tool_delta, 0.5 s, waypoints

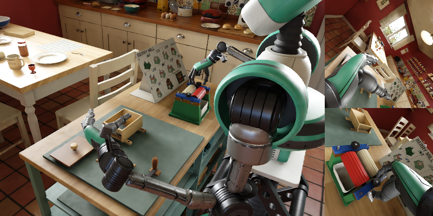R 229 589 1238, 1 100 1, -100 1 -6, 41, tips 14 16 124, 22 70 125, 6 75 125, -10 40 66, -21 39 59. L -136 415 623, 23 -7 97, 96 -12 -24, 96, tips 15 12 123, 21 -106 124, 4 -106 125, -13 -107 122, -28 -104 102. Base. Camera 738, 3 52 85, 100 -5 0

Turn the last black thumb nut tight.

R504502499499500423501t501503500i502506500m500500500r500500500l500500501 L500499498500500500500 B500500500
